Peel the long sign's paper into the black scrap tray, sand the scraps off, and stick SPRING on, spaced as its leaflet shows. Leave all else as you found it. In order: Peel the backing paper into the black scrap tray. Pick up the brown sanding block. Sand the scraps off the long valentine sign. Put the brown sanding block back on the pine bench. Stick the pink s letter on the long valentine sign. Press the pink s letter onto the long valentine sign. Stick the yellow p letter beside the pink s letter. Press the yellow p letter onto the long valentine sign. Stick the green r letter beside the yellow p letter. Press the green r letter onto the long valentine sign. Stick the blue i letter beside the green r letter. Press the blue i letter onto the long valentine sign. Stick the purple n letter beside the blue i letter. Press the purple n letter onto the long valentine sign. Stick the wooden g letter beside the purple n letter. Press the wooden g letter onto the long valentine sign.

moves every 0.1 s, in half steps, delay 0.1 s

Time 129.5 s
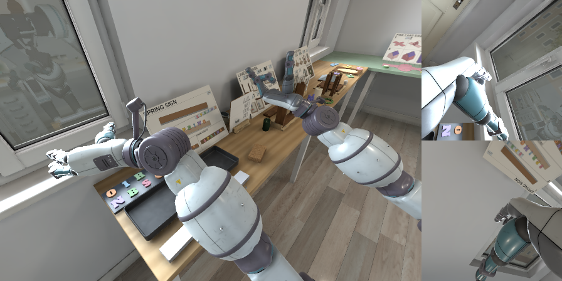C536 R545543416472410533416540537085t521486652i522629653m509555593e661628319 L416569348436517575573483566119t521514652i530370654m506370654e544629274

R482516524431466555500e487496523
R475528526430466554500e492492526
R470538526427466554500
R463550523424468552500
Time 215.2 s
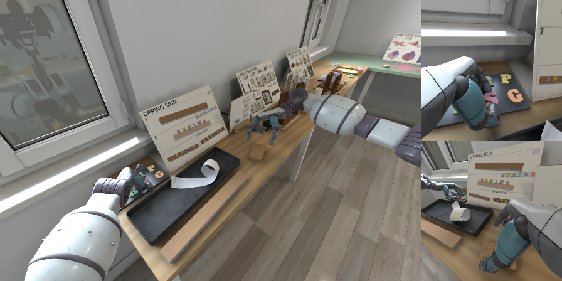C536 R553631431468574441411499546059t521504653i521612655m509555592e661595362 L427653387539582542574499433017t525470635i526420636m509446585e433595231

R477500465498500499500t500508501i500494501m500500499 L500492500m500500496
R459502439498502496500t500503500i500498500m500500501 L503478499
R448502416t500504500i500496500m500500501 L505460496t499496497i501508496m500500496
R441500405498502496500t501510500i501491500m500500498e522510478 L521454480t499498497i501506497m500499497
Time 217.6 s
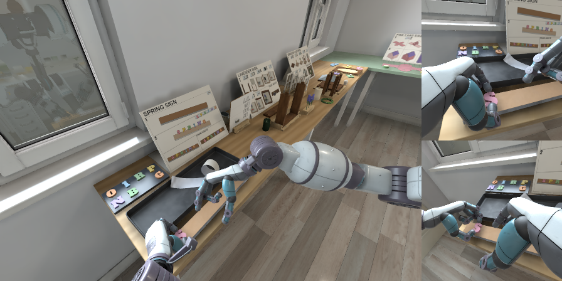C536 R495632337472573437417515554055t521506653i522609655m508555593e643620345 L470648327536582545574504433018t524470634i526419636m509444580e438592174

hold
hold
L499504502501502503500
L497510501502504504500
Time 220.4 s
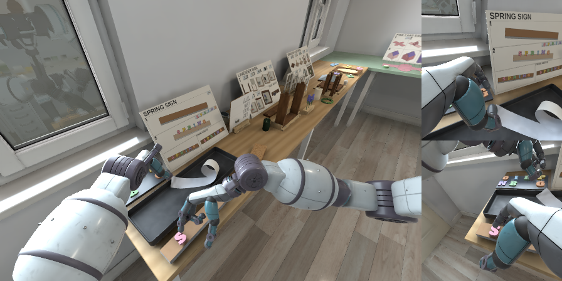C536 R480640321473572437417515554055t521506653i522609655m508555593e629628337 L448632386546582535563498422025t524473633i525411636m509446593e429589230

R494528494 L438556560e515508556
R498516499 L436556558
R500510500 L439556555
R501510498 L441552552
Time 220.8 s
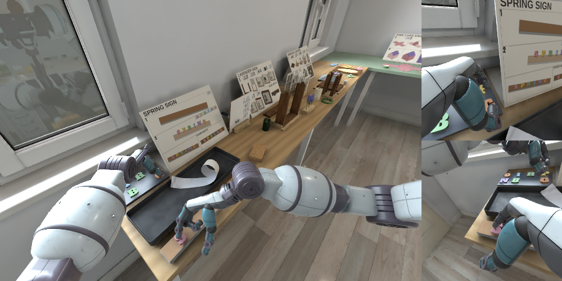C536 R479644320472573437417514554054t521506653i522608655m508555593e629629335 L436642398546582535563498422025t524473633i525411636m509446593e432590243

R501510498 L451542544
Ri498502500 L459534535
Ri498502499 L469524528
Ri497503499 L475522519
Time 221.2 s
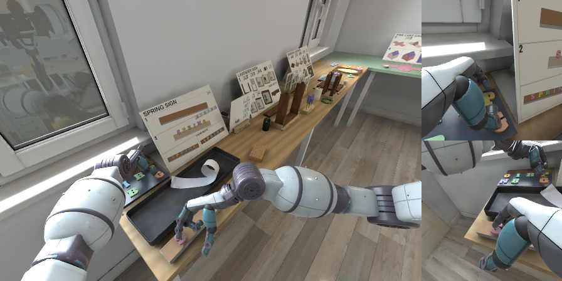C536 R480644320471573438417513554054t521506653i523608655m508555593e630629335 L428649406546582535563498422025t524473633i525411636m509446593e436590253

L485512512
hold
Ri497503500
hold
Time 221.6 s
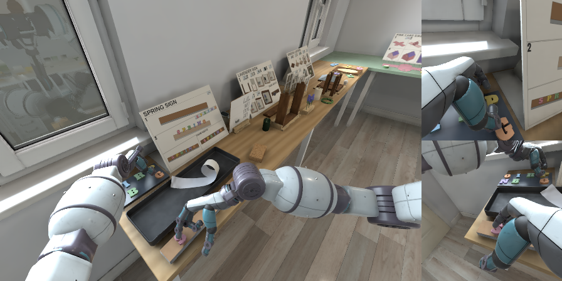C536 R479644320471573438417513554055t521506653i522608654m508555593e630629335 L426650408545582535563499423025t524473633i525411636m509446593e437590255

Ri497503500 L500502500
L499510502
L501518503
Ri497504499 L501522503
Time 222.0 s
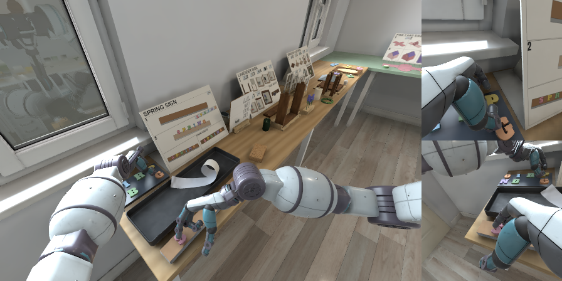C536 R480644320471573438417513554055t521506653i522608655m508555593e630629335 L426652408545582535563499423025t524473633i525411636m509446593e437591255

L499520502
L498514499
L498510499
hold
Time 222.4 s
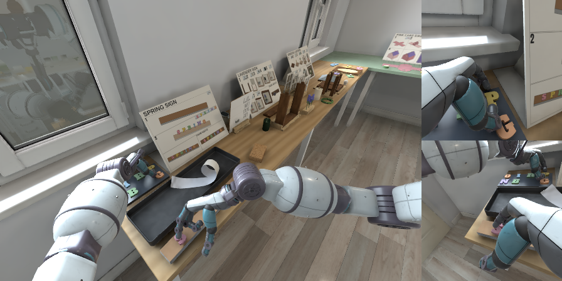C536 R480644320471573438417513554055t521506653i521609654m508555593e630629335 L426654408545582535563498423025t524473633i525411636m509446593e438592256

Lt500498500i500502499
Lt500495500i500506499
hold
L499504502t499500500i500505500
Li500504500
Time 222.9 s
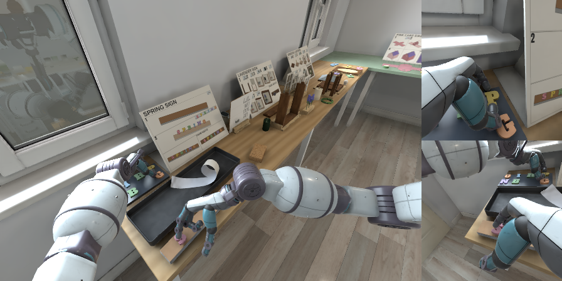C536 R480644320471572438417513554055t521506653i521609654m508555593e630629335 L426654408545582535563498423020t525471633i525416635m509446593e438592256

Li500504500
Ri497504500 Li501505500
Li501504500
Lt500499500i500501500
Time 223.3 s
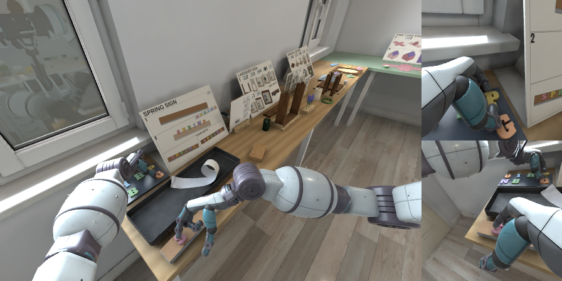C536 R480644320471572438417513554055t521506653i521609655m508555593e630629335 L426654408545582535563498423019t524473633i526421635m509446593e438592256

Ri498505499 Lt500496499i500502498m500500498
L500506500m500500496
Lt500496499i500503499
Lt500496499i501505499m500500496
Lm500500496
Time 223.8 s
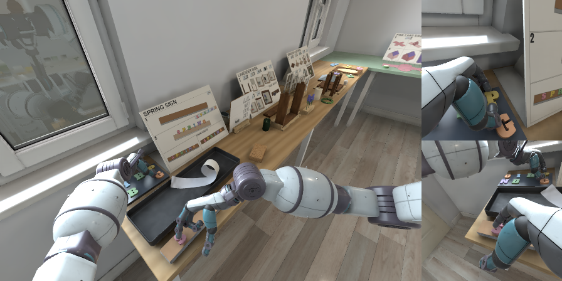C536 R480644320471573438417513554055t521506653i521609655m508555593e630629335 L426654408545582535563498423018t524471633i526419635m509446589e438592256

Lt500496498i501507498m500500496
hold
Lt500495498i501508497m500500496
R499508502
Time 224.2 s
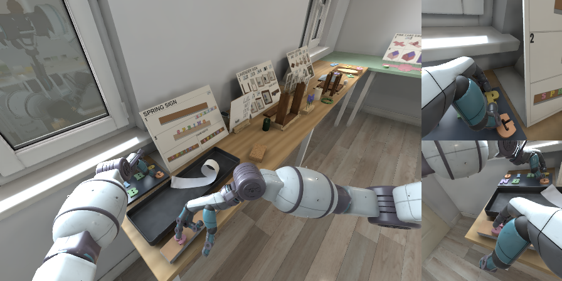C536 R480644320471573438417513554055t521506653i521609655m508555593e630629335 L426654407545582535563499423018t525470634i526419636m509446585e438592256

R502494504 L499500504
R506476509 L501492503t500494497m500499497
R518458524i499501500 L509478494
R532452538i501497501 L521466480t500496497i501507497m500499497
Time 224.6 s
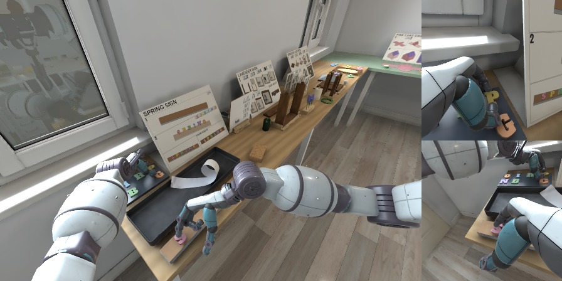C536 R480641321472573437417514554057t521506653i519613654m508555593e630628337 L426653408545582535563499423018t525469634i526419636m509445581e437592255

R555464559i502496501 L536462464t499499498i501505498
R567478572 L547460455t499498498i501506497
R574490584 L556454446t499497498i501508497
R573492585 L563448439t500496498e477494431
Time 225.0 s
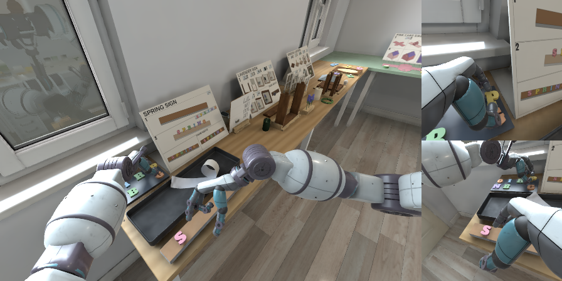C536 R492634334472573437417515554055t521506653i521610655m508555593e642621344 L434644400544582536564499423018t524470634i526419636m509444579e433592243

R564494573 L567444437t500495497i502509496
R550494555 L568444435
R528498531 L569450431
R509500511 L569456426i501509496
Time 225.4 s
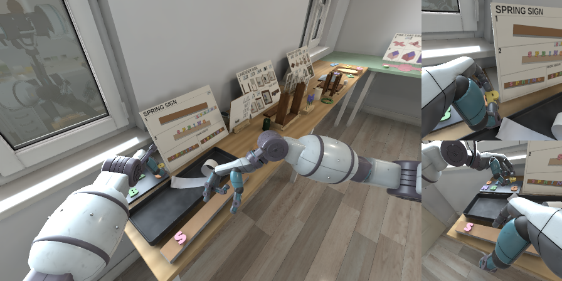C536 R504633347472573437417515554055t521506653i521609655m508555593e652614348 L447633387544582536564500423018t525469634i526418636m509444579e430592229

L568472421500500500500e493500432
L567490415500496500500e499504427
L562510412502494501500e508514421
L559526409502494501500e514520418
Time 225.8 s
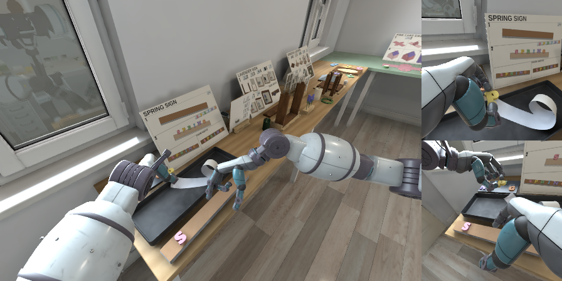C536 R504633348472572437417515554055t521506653i521609655m508555593e652614348 L461628370542582538566501425018t525469634i526418636m509444579e430593214

L554542409502492501500e521524415
L552546409503492502500e525524416
L550548411502492504500
L549550413502492504500
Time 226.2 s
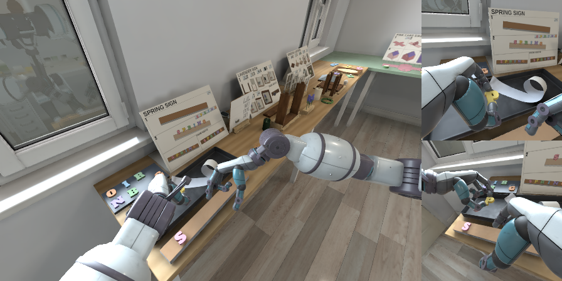C536 R504633348472572437417515554055t521506653i521609655m508555593e652614348 L471636352538582543571504429018t525469634i526418636m509444579e435598197

L542550424503492502500
L533552440502494501500
L520548467e521512469
L507538490t499497498i501508497e511508491
